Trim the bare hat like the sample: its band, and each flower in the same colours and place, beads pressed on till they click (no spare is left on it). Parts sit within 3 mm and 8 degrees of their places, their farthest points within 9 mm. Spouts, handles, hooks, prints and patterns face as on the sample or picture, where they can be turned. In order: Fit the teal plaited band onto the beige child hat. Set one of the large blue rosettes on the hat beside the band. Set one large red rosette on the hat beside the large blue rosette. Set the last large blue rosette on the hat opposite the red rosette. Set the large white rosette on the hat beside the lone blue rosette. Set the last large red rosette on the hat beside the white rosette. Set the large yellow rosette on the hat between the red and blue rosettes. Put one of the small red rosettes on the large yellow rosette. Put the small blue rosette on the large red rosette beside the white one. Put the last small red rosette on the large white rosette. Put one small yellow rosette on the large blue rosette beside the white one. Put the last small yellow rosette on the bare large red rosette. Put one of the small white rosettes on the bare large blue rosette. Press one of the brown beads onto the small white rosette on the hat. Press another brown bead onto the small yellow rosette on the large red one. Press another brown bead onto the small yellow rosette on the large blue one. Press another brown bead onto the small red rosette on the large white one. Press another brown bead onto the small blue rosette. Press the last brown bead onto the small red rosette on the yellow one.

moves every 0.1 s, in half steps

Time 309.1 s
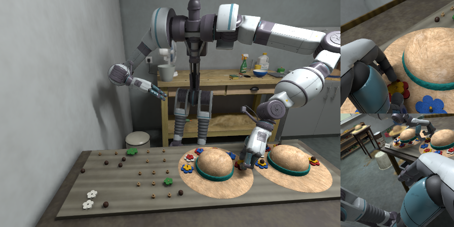C524 R478583509557562554566505425119t521486652i530630654m506630655e406571607 L574625396471595509529500596016t524467633i526417635m509446591e686517464

L500500500
Lt500502500
hold
hold
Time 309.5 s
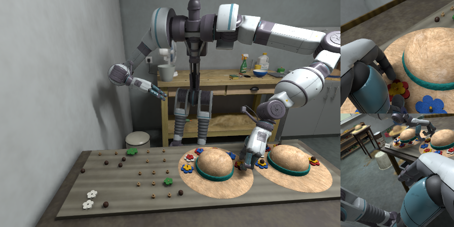C524 R478583509557562554566505425119t521486652i530630654m506630655e406571607 L574625396471595509529500596020t524470633i525414635m509446593e686517464

hold
L500502500495496490500
L498506498489492483500
L496508498486490479500
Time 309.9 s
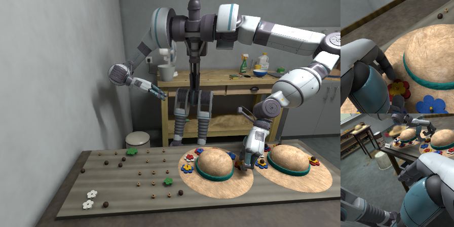C524 R478583509557562554566505425119t521486652i530630654m506630655e406571607 L574626395476597505526501596020t524470633i525414635m509446593e685518464

L496506498488490479500
L498502498493494484500
hold
hold
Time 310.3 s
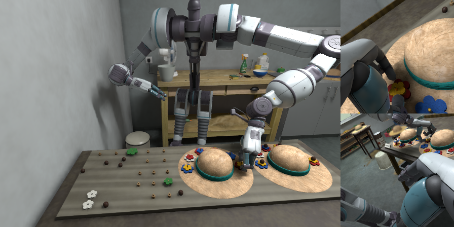C524 R478583509557562554566505425119t521486652i530630654m506630655e406571607 L574627395486599499522504597020t524470633i525414635m509446593e683521462

hold
L500504500t500496500i500503500
L500506500t500495500i501505500
hold
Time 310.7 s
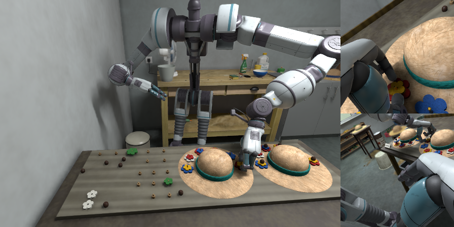C524 R478583509557562554566505425119t521486652i530630654m506630655e406571607 L574627395486599499522504597016t524467633i525416635m509446593e683522462

L500502500t500501500i500501500
Lt500501499i500500499m500500499
Lt500500499i500500499m500500496
L500498500t500498499i500502499
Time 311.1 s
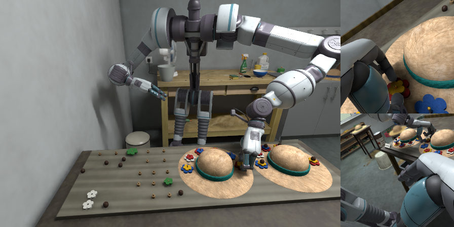C524 R478583509557562554566505425119t521486652i530630654m506630655e406571607 L574628395486599499522504597015t524467633i526418634m509446590e683522462

L500496500500502500500i500502500m500500496
L500496500500516500500m500500496
L498498498500532500500i500502500m500500496
L500498498500540500500t500499500m500500497
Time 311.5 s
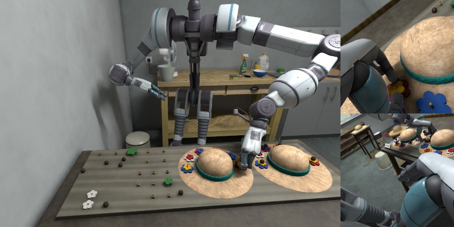C524 R478583509557562554566505425119t521486652i530630654m506630655e406571607 L574627395486599501536504593012t524465632i526420634m509446585e684520462

L500500498500538502500t500498500m500500498
L500502498500524502500i500501500
L500504500t500498500i500501500
L500504500500502500500i500502500
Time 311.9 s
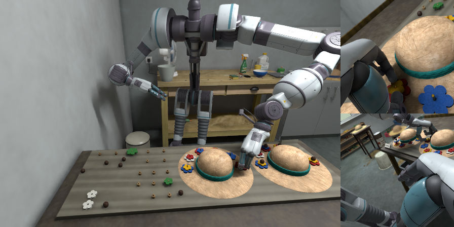C524 R478583509557562554566505425119t521486652i530630654m506630655e406571607 L574627395486599502549505587010t524464632i526421634m509446584e684518462

hold
hold
Lt500498500
Lt500499500
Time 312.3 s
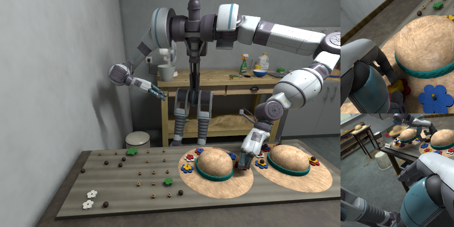C524 R478583509557562554566505425119t521486652i530630654m506630655e406571607 L574627394486599502549505587008t524463632i526423634m509446584e684518462

hold
Lt500501500i500499500
Lt500502500
Li500498500
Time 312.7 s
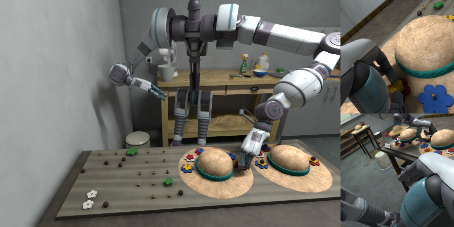C524 R478583509557562554566505425119t521486652i530630654m506630655e406571607 L574628394486599502549505587010t524464632i526422634m509446584e684518462

Lt500502500i500498500
Lt500504500i499496500
Li499496500
Lt500502500i499496500m500500502
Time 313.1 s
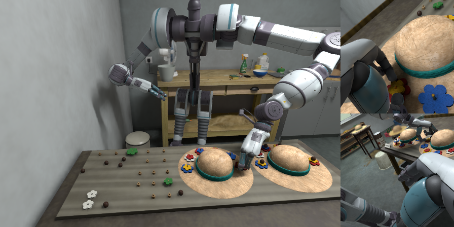C524 R478583509557562554566505425119t521486652i530630654m506630655e406571607 L574628394486599502549505587016t524468632i526418634m509446584e684518462

Lt500501501m500500505
Li500498501m500500507
Lm500500506
hold
